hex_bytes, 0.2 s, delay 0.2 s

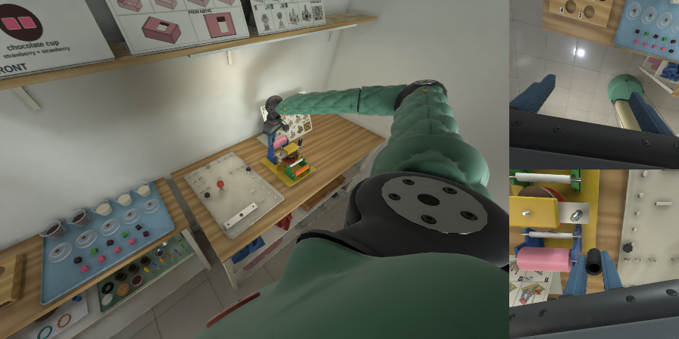R 95 611 776, 0 100 0, -60 0 -80, 21. L -847 236 -19, 0 100 0, 79 0 61, 110. Base. Head -38 47. Camera 830, 0 73 68, 100 0 0

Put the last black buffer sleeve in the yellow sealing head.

8DE7C580E8047FA80CFFF7FA8037FC800800800000800800800800800
